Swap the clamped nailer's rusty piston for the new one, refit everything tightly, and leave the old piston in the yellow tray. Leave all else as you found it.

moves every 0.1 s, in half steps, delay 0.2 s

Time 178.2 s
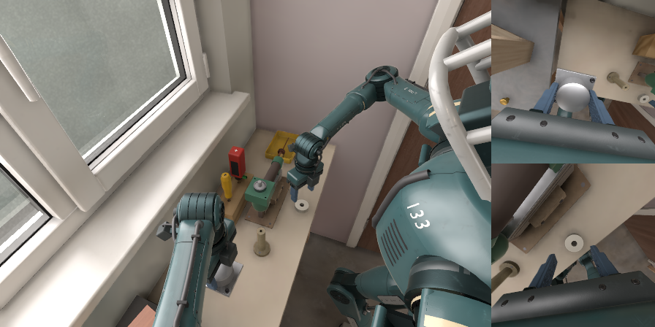C545 R536687394500600500581500558064e595611436 L476645313500600500541500591055e478586239

hold
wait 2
R500508500
R498520501
R498538501
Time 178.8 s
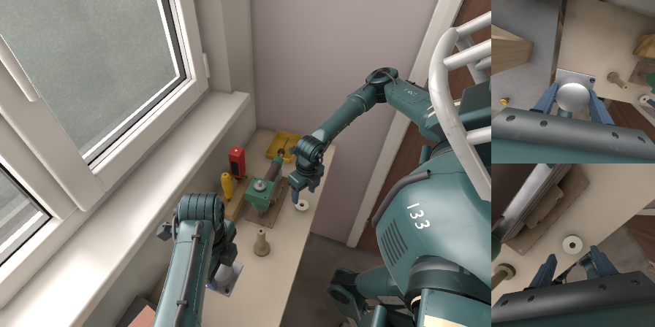C545 R537689394500600500581500558064e595612436 L476645313500600500541500591055e478586239

R499550503
R500550500
R500542500
R500530500
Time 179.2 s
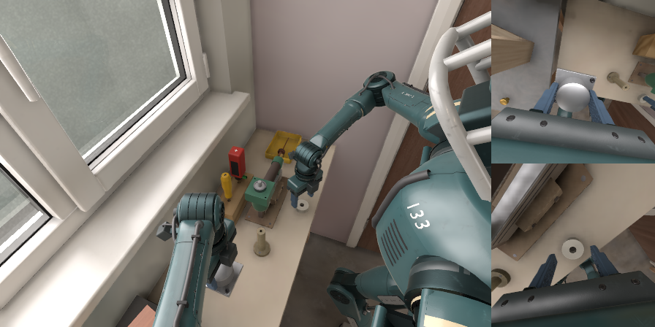C545 R537696395500600500581499558064e594615435 L476645313500600500541500591055e478586239

R500520500
R500510500
hold
hold
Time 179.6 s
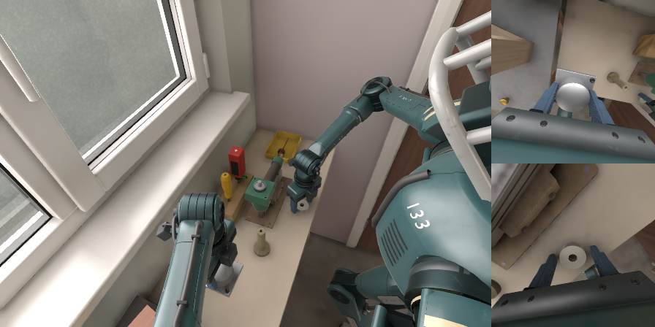C545 R537703395500600500581500558064e593619434 L476645313500600500541500591055e478586239

R500500500500500500497
hold
hold
R500500500500500500497
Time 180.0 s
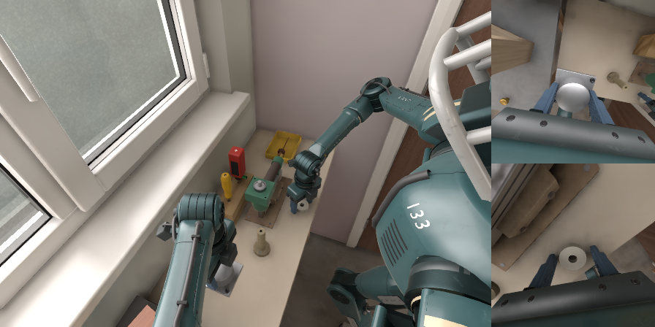C545 R537703394500600500581500558061e593618434 L476645313500600500541500591055e478586239

hold
R500500500500500500497
hold
R500500500500500500497
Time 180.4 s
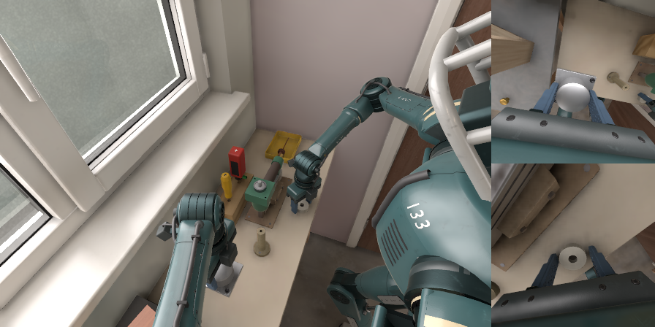C545 R537703394500600500581500558055e593619434 L476645313500600500541500591055e478586239

hold
R500500500500500500497
hold
R500500500500500500497
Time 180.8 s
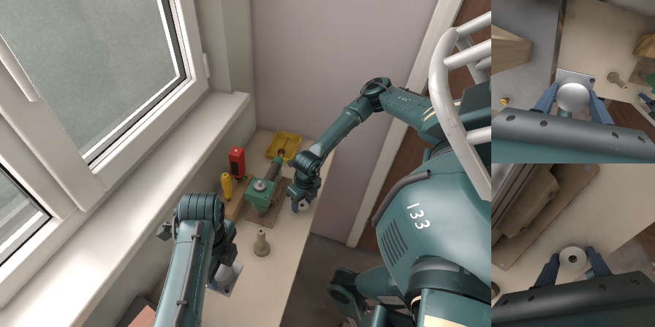C545 R537703394500600500581500558049e593619434 L476645313500600500541500591055e478586239

hold
R500500500500500500497
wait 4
R500490500
R500476500
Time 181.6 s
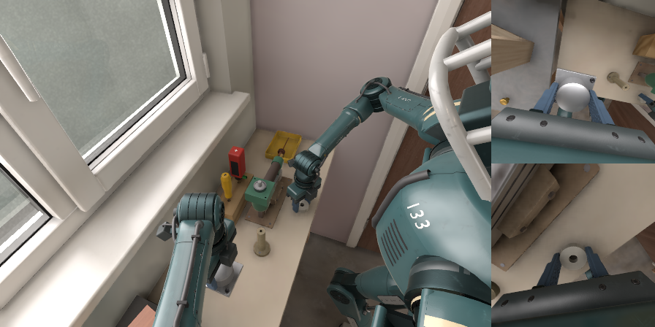C545 R537703394500600500581500558046e593619434 L476645313500600500541500591055e478586239

R497456499e505474507
R493438499e503466507
R488418497e499460507
R482406494
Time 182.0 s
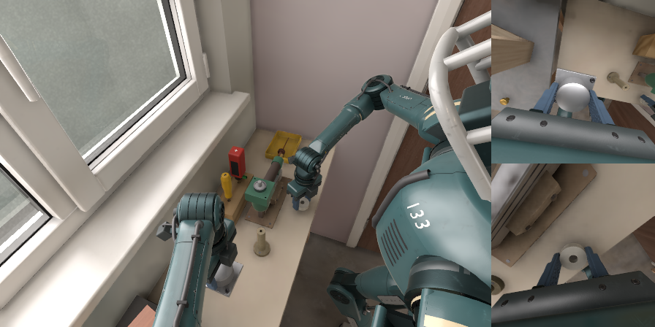C545 R537697394500600500581500558046e594614435 L476645313500600500541501591055e478586239

R473400492498500501500
R466400491
R461402490
R459406489
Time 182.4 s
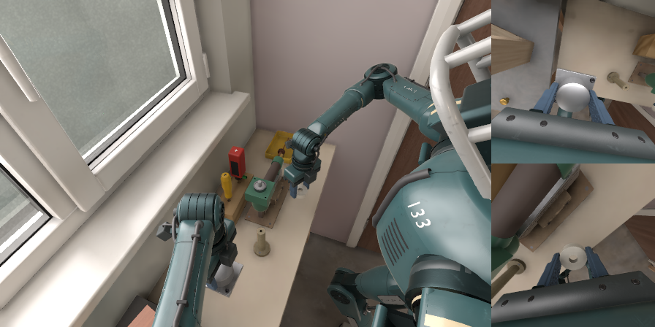C545 R533679394500600500581500558046e593608436 L476645313500600500541501591055e478586239

R453418487
R448430485
R441454484
R434472483
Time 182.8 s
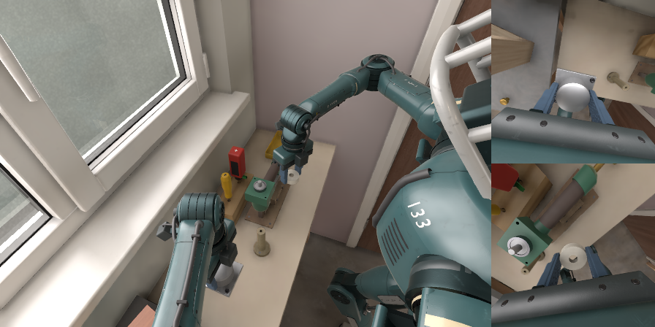C545 R524659391500600500581500558046e585600435 L476645313500600500541501591055e478586239

R427484481
R429492482
R446504486
R464516492
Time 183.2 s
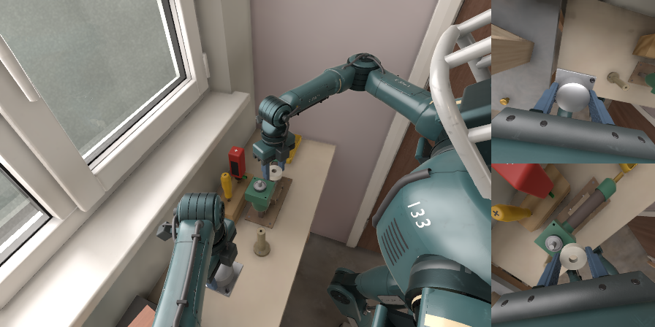C545 R508652388500600500581500558046e569597428 L476645313500600500541501591055e478586239

R483524496
R495522498
R500514500
hold
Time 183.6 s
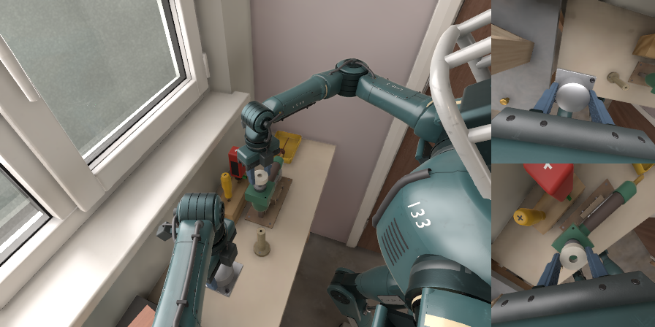C545 R501654386500600500581500559046e565598425 L476645313500600500541501591055e478586239

hold
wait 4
R500502500
R501506502e501498502
R501508502e501498502
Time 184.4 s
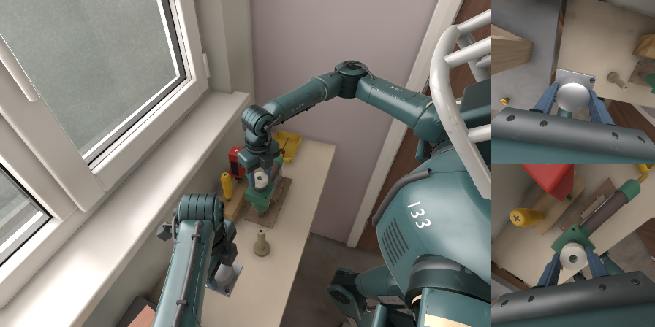C545 R501656386500600500581500558046e565599425 L476645313500600500541500591055e478586239

R500508500
R500510500
R500512500
R500512500
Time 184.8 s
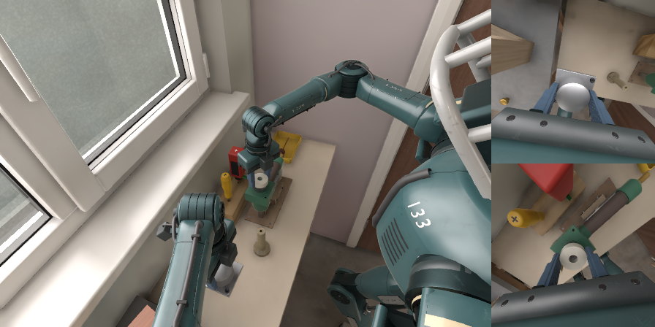C545 R501658386500600500581500558046e566599425 L476645313500600500541500591055e478586239

R500510500
R500510500
R500510500
R500510500
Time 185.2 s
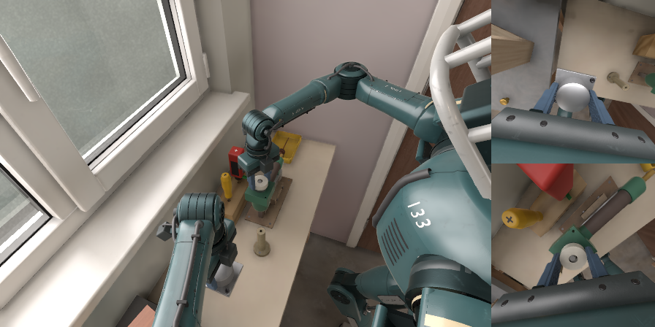C545 R501660386500600500581500558046e565601425 L476645313500600500541500591055e478586239

R500510500
hold
R500500500
hold
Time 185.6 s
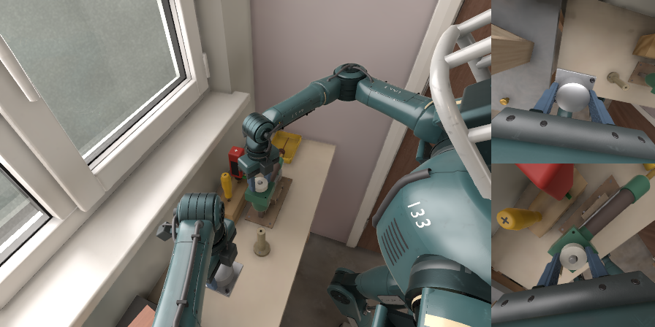C545 R501662386500600500581500558046e565601425 L476645313500600500541500591055e478586239

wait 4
R500500500500500500517
hold
hold
hold
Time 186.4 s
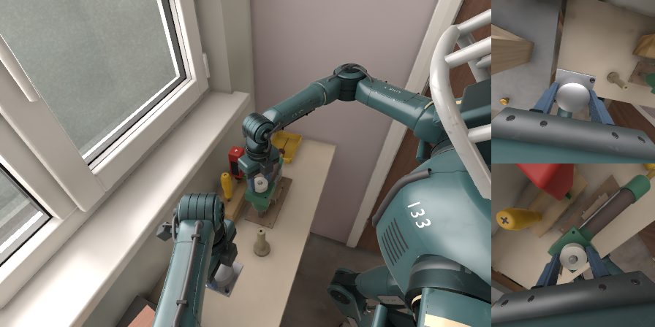C545 R501662386500600500581500558053e565601425 L476645313500600500541500591055e478586239

hold
R500492500 L503500507
R500482500 L506500519
R501466502 L512500538
R504456505 L518502558
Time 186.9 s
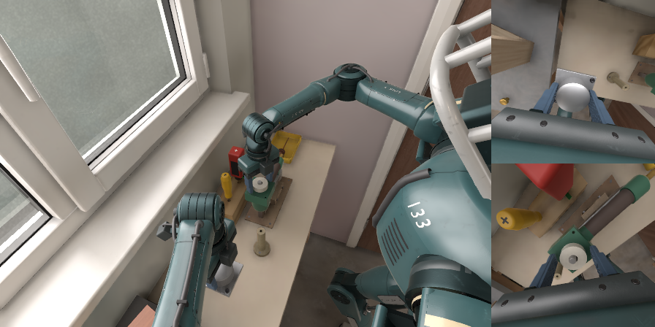C545 R501662386500600500581500558063e565601425 L477645314500600500541500591055e478586239

R513460521 L522502578
R524474540 L527502593
R535480561 L529502599e495492600
R545482574 L531504598e502494601
